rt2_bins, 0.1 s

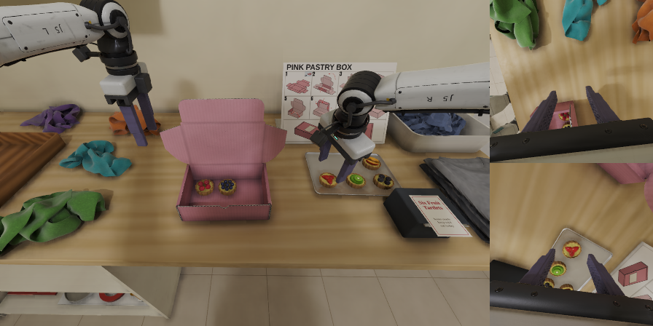R 567 -247 98, 24 -16 -96, 91 38 16, 71. L 610 274 184, 1 4 -100, 100 -1 1, 64. Base. Camera 153 1 505, 73 1 -69, 1 -100 0

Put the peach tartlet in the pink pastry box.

0 138 106 125 119 130 140 105 128 128 128 128 128 128 127 128 128 128
